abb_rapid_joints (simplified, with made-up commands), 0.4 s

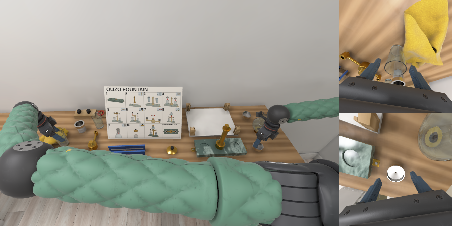R joints 80 30 -101 127 -107 83 -119, 513 15 61, 0 0 -100, 61 -79 0, 78. L joints 34 96 -64 58 127 -68 -92, 447 1088 86, 19 -18 -97, 71 71 0, 78. Torso joints 685. Base. Camera -89 486 816, 72 3 -69, 7 -100 2
T_ROB_R: MoveAbsJ [80.0,30.4,-100.5,127.3,-106.6,82.8,-119.1], v10, fine, tool0;
T_ROB_R: g_MoveTo 78.0;
T_ROB_L: MoveAbsJ [34.2,96.2,-63.5,57.6,127.4,-67.8,-92.3], v10, fine, tool0;
T_ROB_L: g_MoveTo 78.0;
Set_torso [685.1];
Set_base [0.0,0.0,0.0];

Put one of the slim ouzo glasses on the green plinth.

T_ROB_L: MoveAbsJ [34.1,95.8,-63.6,57.2,127.4,-67.9,-92.4], v10, fine, tool0;
T_ROB_L: g_MoveTo 49.0;
